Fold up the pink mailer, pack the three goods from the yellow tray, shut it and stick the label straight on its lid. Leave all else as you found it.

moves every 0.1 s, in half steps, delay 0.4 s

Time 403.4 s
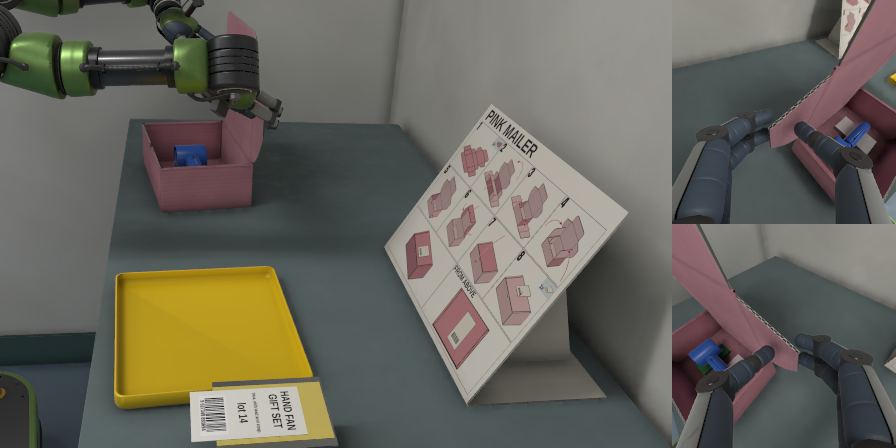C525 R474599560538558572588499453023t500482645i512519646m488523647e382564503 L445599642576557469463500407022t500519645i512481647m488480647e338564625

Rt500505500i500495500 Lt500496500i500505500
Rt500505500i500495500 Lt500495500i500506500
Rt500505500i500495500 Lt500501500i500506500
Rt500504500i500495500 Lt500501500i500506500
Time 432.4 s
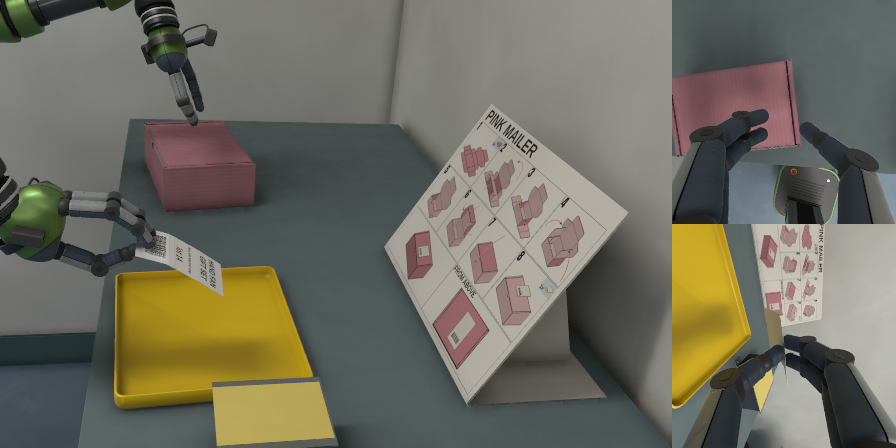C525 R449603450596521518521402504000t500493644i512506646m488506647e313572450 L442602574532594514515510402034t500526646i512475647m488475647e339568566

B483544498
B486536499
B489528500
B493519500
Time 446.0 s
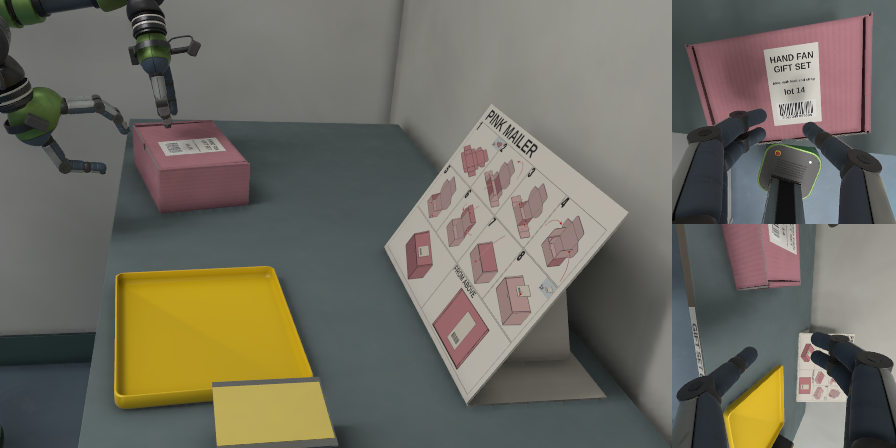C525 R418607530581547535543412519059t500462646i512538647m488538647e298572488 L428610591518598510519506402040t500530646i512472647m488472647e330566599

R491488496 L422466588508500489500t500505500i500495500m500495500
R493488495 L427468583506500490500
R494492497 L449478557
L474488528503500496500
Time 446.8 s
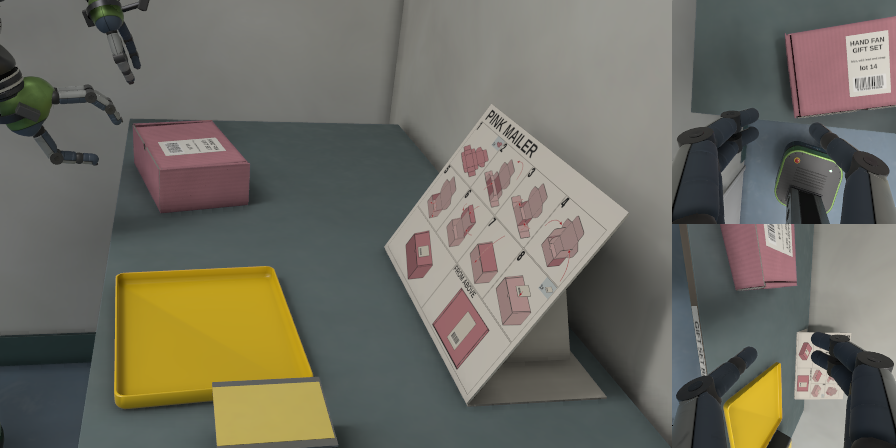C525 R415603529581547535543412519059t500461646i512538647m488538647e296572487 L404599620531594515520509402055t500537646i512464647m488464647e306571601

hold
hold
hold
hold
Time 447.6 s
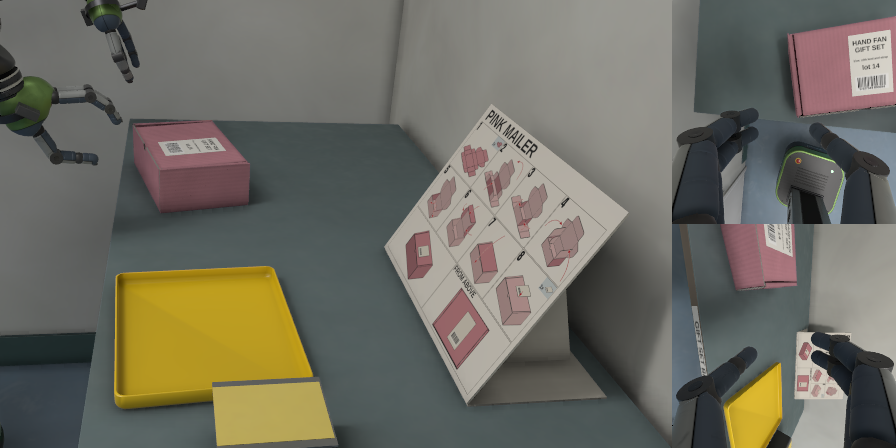C525 R415603529581547535543412519059t500461646i512538647m488538647e296572487 L404599620531594515520509402056t500537646i512464647m488464647e305572601

hold
hold
hold
hold
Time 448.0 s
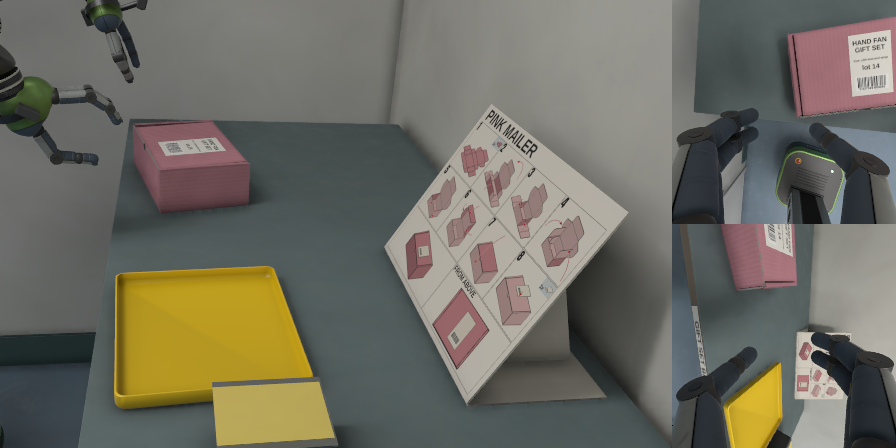C525 R415604529581547535543412519059t500461646i512538647m488538647e296572487 L404599620531594515520509402056t500537646i512464647m488464647e306572601

done
